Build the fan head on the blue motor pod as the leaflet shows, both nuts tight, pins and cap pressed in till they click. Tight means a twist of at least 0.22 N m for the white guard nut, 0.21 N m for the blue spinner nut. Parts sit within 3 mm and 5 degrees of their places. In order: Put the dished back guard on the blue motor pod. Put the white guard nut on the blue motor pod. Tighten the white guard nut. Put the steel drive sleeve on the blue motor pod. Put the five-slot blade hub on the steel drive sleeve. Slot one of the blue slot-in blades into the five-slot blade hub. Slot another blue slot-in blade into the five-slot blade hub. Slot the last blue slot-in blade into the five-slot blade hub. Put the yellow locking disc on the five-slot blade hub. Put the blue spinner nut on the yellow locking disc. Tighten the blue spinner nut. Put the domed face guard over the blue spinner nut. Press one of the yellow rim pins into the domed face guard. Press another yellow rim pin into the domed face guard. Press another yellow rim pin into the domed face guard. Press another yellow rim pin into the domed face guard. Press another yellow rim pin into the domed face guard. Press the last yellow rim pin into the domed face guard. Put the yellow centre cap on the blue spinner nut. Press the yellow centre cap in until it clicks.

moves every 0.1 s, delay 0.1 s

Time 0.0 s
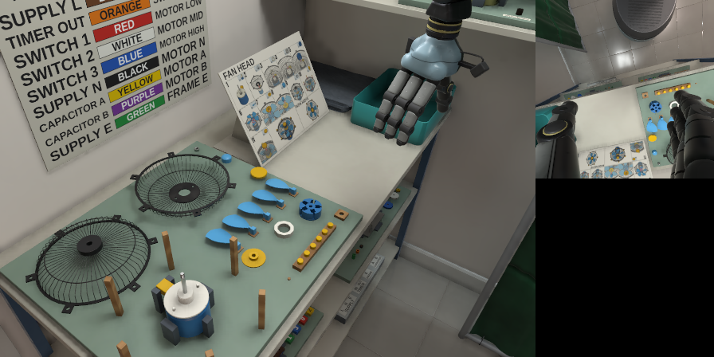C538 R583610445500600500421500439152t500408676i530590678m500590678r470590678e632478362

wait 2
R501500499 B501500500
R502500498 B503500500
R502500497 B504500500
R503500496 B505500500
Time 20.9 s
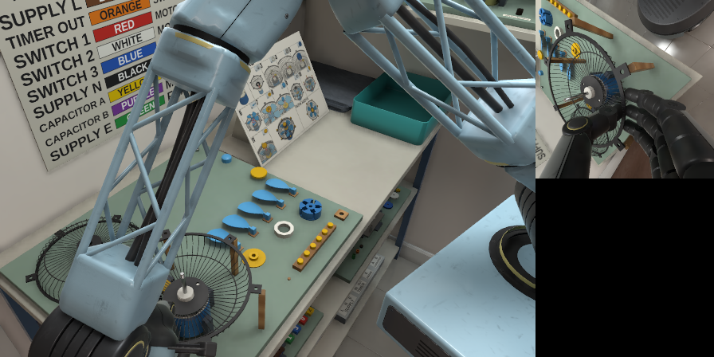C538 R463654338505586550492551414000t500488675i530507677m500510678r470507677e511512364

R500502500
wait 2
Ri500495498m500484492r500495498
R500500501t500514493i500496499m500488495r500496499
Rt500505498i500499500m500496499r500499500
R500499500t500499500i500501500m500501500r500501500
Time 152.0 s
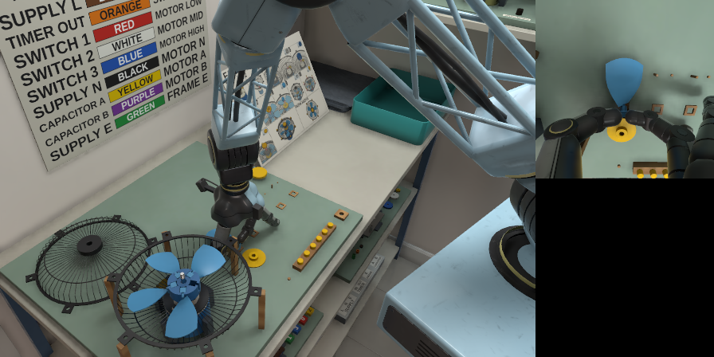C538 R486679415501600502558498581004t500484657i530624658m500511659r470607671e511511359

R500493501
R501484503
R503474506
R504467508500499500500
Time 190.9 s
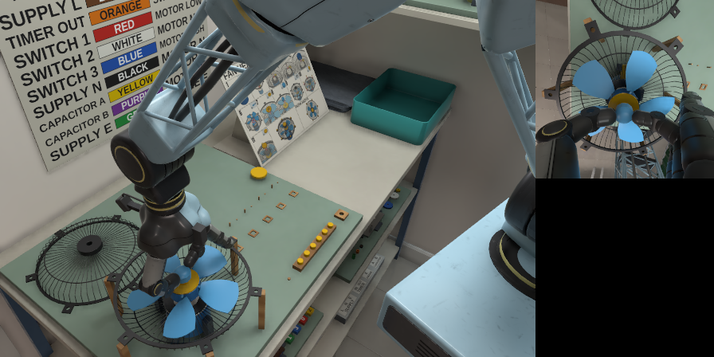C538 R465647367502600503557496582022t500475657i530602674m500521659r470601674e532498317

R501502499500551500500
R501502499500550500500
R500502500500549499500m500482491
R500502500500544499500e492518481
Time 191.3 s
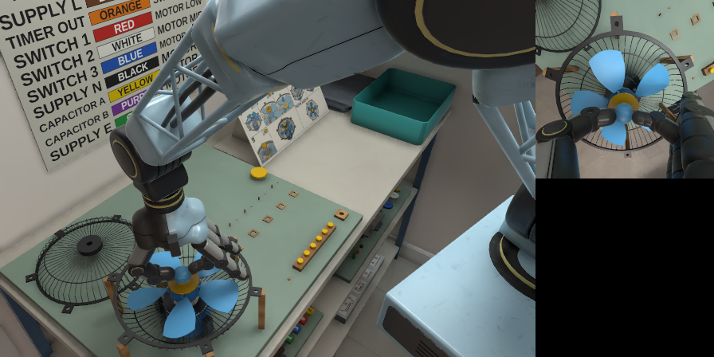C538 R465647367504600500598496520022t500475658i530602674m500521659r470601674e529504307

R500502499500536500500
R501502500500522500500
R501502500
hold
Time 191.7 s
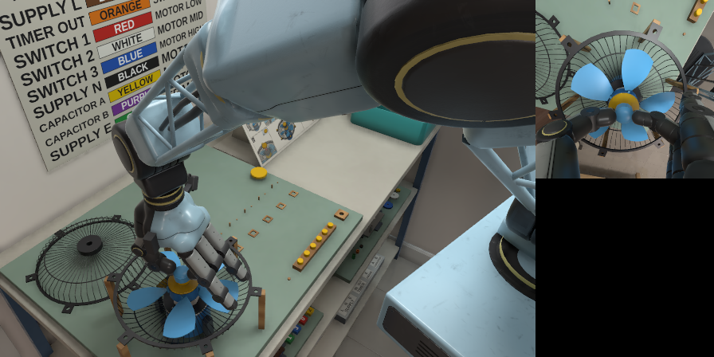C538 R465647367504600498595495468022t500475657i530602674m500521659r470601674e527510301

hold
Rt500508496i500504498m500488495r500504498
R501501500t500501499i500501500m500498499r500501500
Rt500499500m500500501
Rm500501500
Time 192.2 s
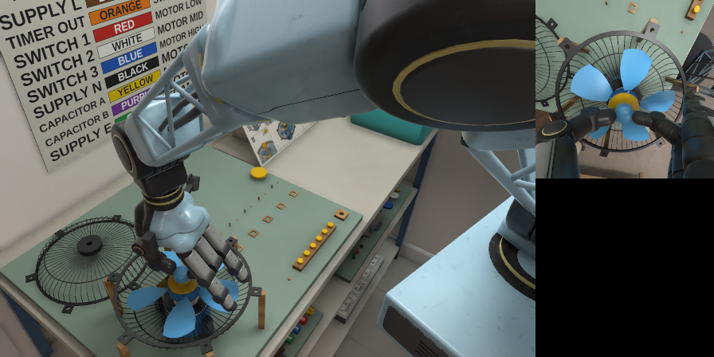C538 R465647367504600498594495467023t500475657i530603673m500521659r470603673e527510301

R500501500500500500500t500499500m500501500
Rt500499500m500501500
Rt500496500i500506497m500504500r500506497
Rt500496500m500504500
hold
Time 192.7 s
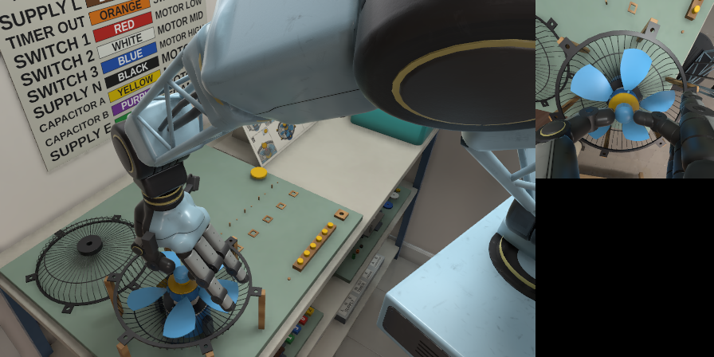C538 R465647367504600498594495467027t500473657i530602674m500523659r470601675e527510301

Rt500499500i500511493r500511493
Rt500500501i500514490r500514490
Rt500501501i500512491r500512491
R501500500500495500500i500510492m500500501r500510492
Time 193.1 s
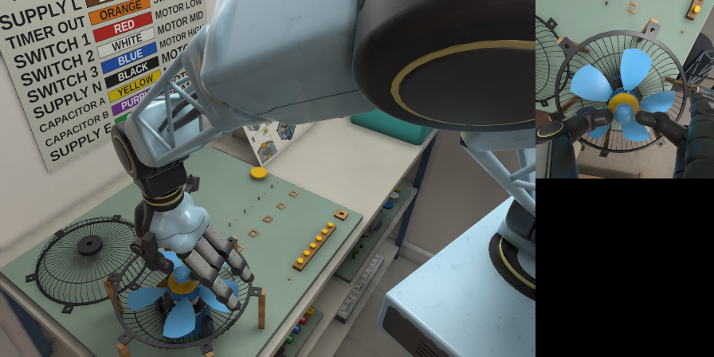C538 R465647367504600498594495467033t500470657i530613667m500526659r470613667e527510301

R501500500500482500500i500507494r500507494
R500500500500469500500r500505495e503491510
R500499501500459500500i500502498r500503497
R500499500500453500500i500503497
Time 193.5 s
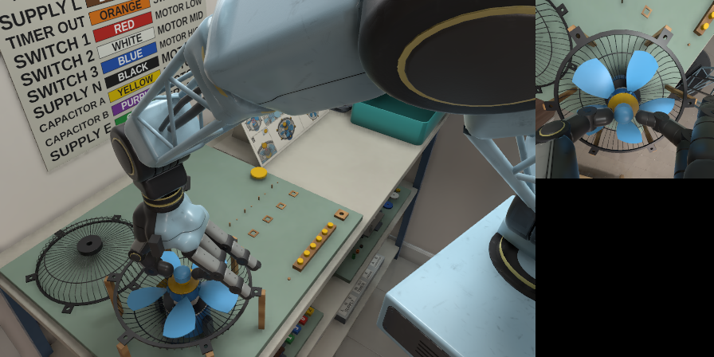C538 R465647367505600499600495491032t500471658i530622659m500527660r470622659e528508303

R501499500500450500500e507484520
R500499500500449500500
R500500500500449500500i500504496
R500500501500449500500
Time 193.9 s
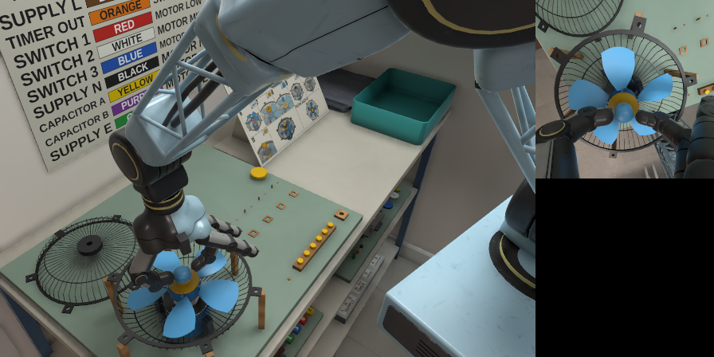C538 R465647367504600502580496560032t500471658i530622659m500527660r470624657e530501312

R500499501500450500500
R500499500500451500500e507487523
R501500499500452500500
R501500500500451500500
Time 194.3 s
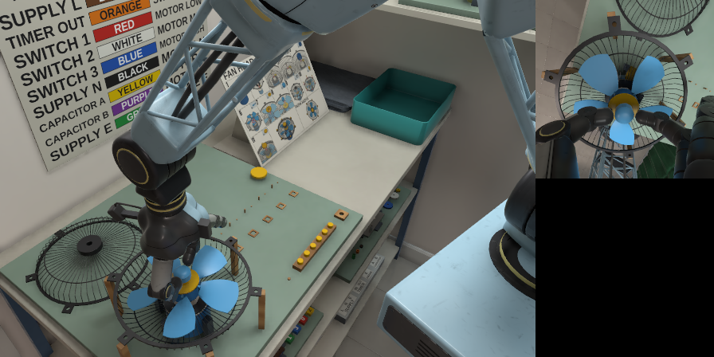C538 R465647367500600505517495598032t500471658i530622659m500527660r470624657e533495323

R500499501499451500500
R500499501499451500500
R500499500500452500500e506492526
R501500500500452500500
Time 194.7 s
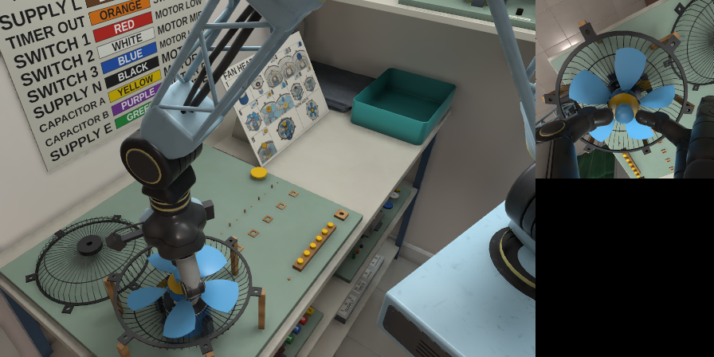C538 R465647367497600504446495584032t500471658i530622659m500527660r470624657e536490335

R501500499499451500500
R500500501499451500500
R500499501500451500500e504497526
R500499500500452500500
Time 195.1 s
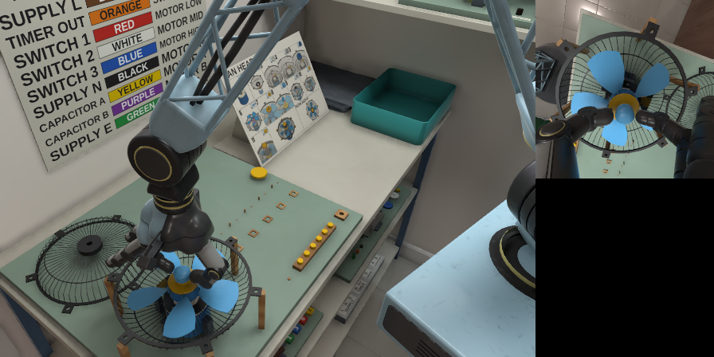C538 R465647367495600501404495526032t500471658i530622659m500527660r470624657e537488347

R501500499499452500500
R500500501499451500500
R500500501499451500500e502501524
R500500500500451500500
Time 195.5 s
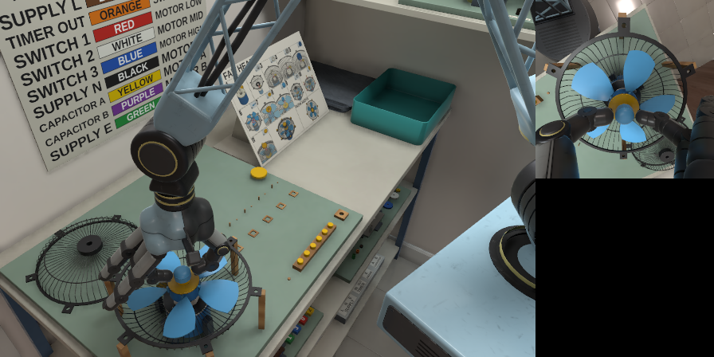C538 R465647367495600497411495455032t500471658i530622659m500527660r470624657e539487358

R501500499500451500500
R501500501500451500500
R500500501499451500500
R500500500499450500500
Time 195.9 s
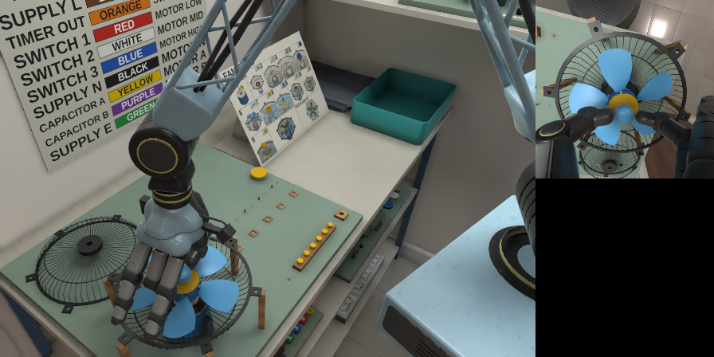C538 R466647367498600495464495407032t500471658i530622659m500527660r470624657e539488368

R500500500500449500500
R501500500500448500500e498505519
R500500500500448500500
R500500500500447500500
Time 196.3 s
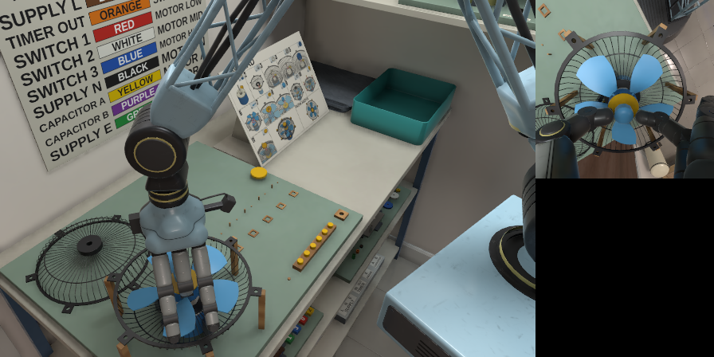C538 R466647367502600495539495408032t500471658i530622659m500527660r470624657e539490378

R500500501500446500500
R500499501500448500500
R500500500500457500500e500506514
R500500500500468500500
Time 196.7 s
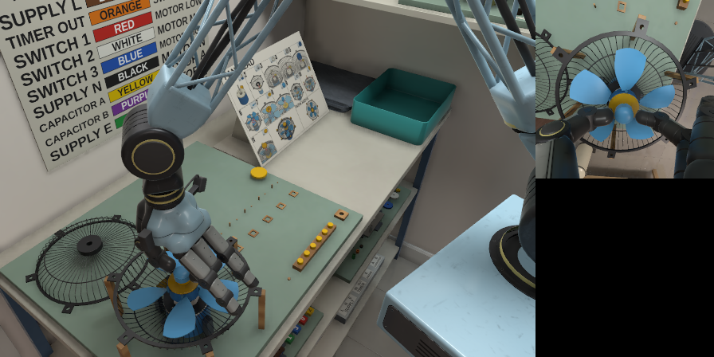C538 R466647368505600499596495471032t500471658i530622659m500527660r470624657e538494388

R500500499500482500500
hold
hold
Ri500503498m500499500
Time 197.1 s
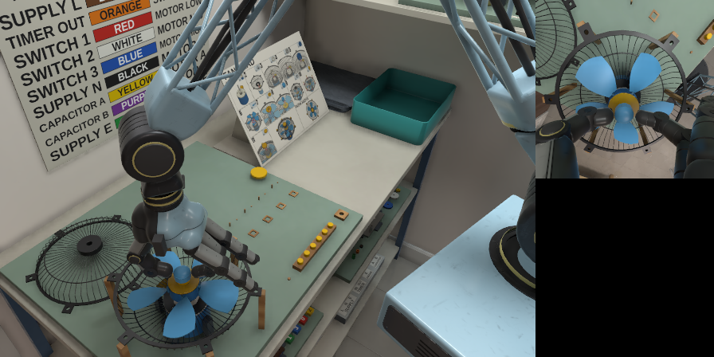C538 R466647368505600500600495494032t500471658i530622659m500527660r470624657e538495390

Rt500504500m500496500
R501501500t500505500m500495500
Rm500495500
Rt500499500m500499500
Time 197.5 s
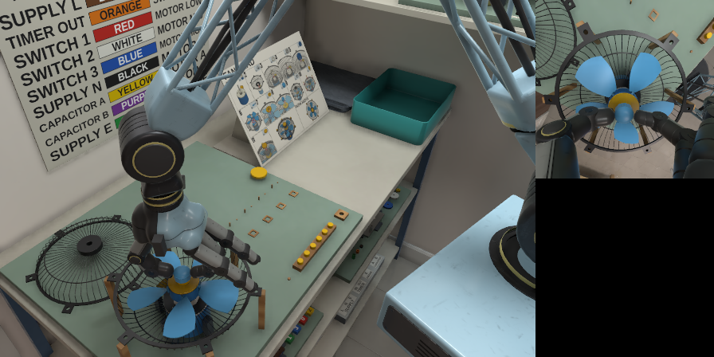C538 R466647368505600500600495494027t500473658i530624657m500524660r470624657e538495390

Rt500503498i500497502m500492496r500497502
R500500500500502500500t500509495i500493506m500485492r500493506
R500500500500514500500t500513493i500492506m500480489r500492506
R500500500500527500500t500512494i500492506r500492506
R500500500500540500500t500513495i500492506m500481491r500492506
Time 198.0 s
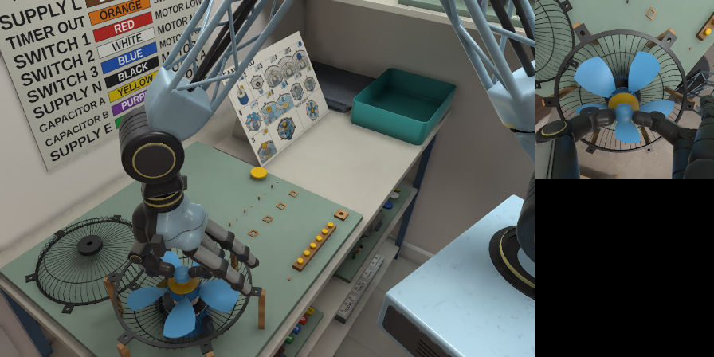C538 R466647367505600499599495485023t500475657i530619662m500521659r470618662e538494389

R500500500500550500500t500513494i500492505r500492505
R500501500500554500500i500492505r500492505e500493478
R501501500500554500500i500492505r500492505
R501501500500553500500i500492504r500492504
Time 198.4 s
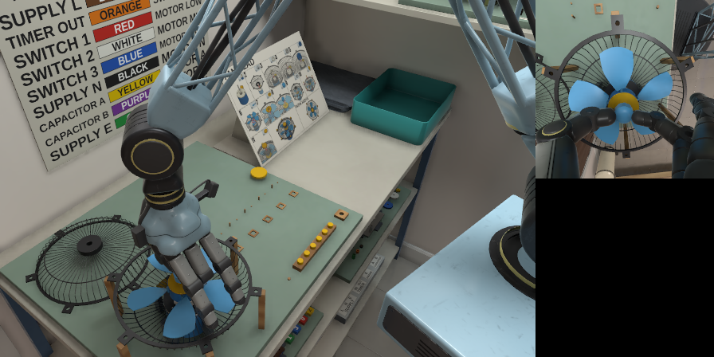C538 R465647367503600496567495426022t500475658i530609668m500520659r470608668e538492382

R501501501500552500500i500492504r500492504
R501501501500551500500i500493504r500493504
R501501500500551500500
R502501500500551500500i500495503r500495503e499495474
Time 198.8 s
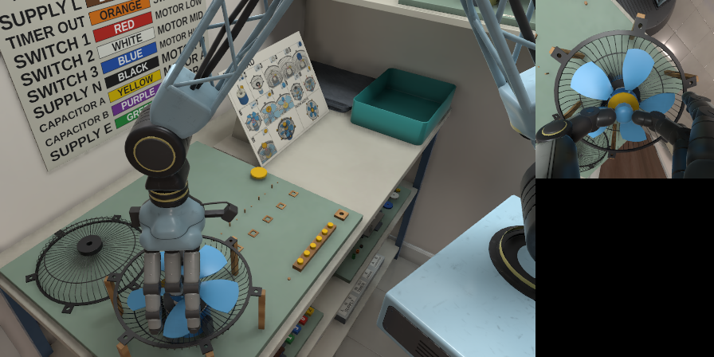C538 R465647367500600495495495400022t500475658i530599673m500520659r470599674e539489373

R502501500500550500500
R501501500500549500500
R501501500500549500500
R502501500500549499500
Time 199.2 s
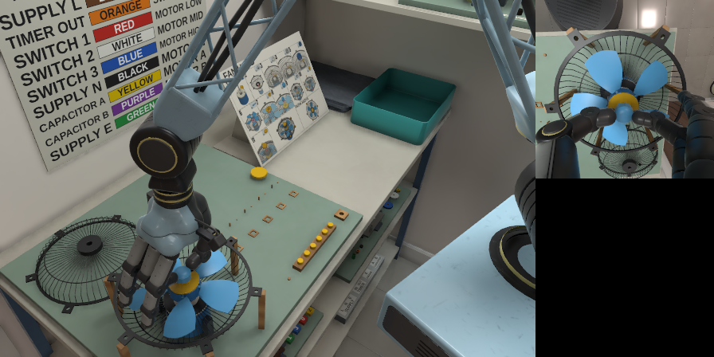C538 R465647367496600496428494431022t500475658i530595676m500521659r470595676e539488363

R502501499500549499500
R501501499501549500500
R501501499501548500500
R501501499500548500500e495504469
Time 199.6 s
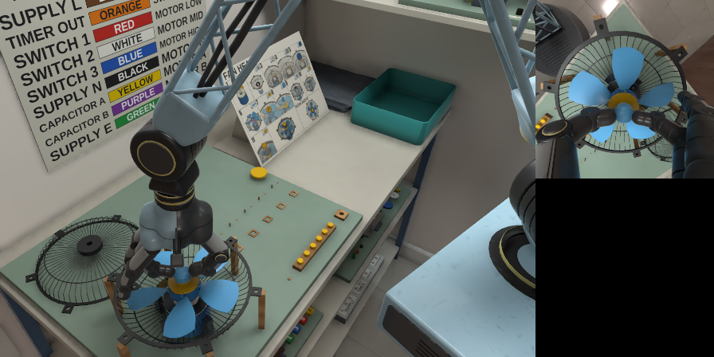C538 R465647368494600499400494497022t500475658i530595676m500521659r470595676e538487352

R501501499500549500500
R501501499500549499500
R501501499500549499500
R501502499501549500500
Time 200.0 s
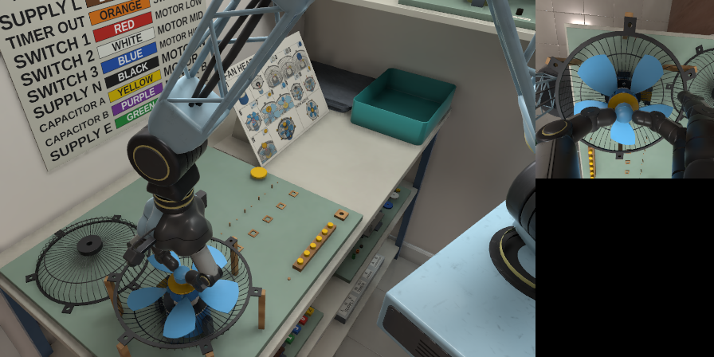C538 R465647368495600502424495564022t500475658i530595676m500521659r470595676e537489340

R501502499501549500500
R501502499500549499500
R500502499500549499500
R500502499501549500500e492514469
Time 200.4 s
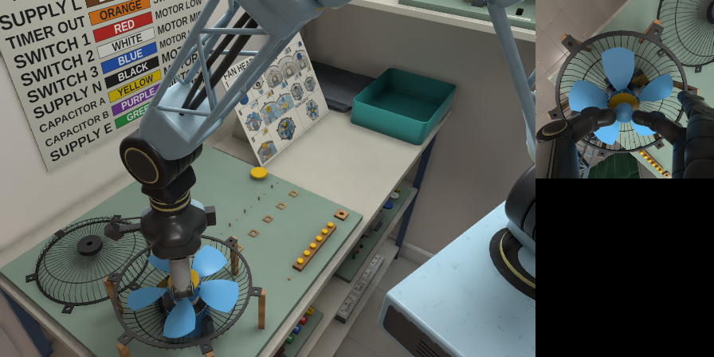C538 R465647367499600504487496599022t500476658i530595676m500521659r470595676e534492328

R500502499501549500500
R500502499500550500500
R500502500500551500500e491518472
R501502500500551499500t500511494m500482491
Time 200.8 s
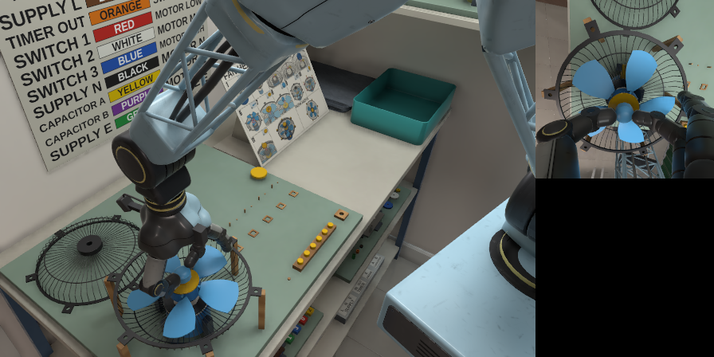C538 R465647367502600503557496582022t500476657i530595676m500521659r470595676e532498317

R500502500500551499500
R500502500500550500500
R501502500500549500500
R501502500500543500500e492518481
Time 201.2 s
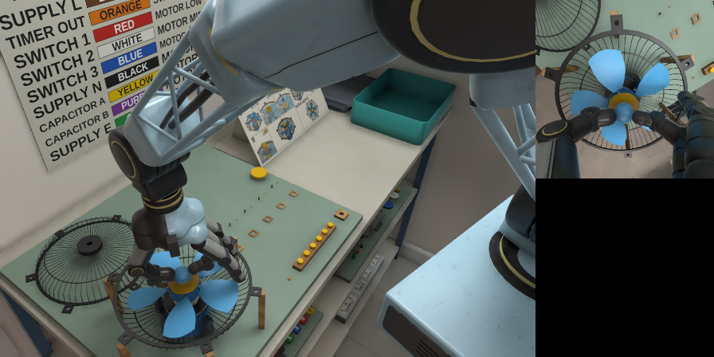C538 R465647367504600500598496520022t500475657i530595676m500521660r470595676e529505306

R501502500500536499500
R501502500500522499500
R501502500500508500500
R501502500500501500500
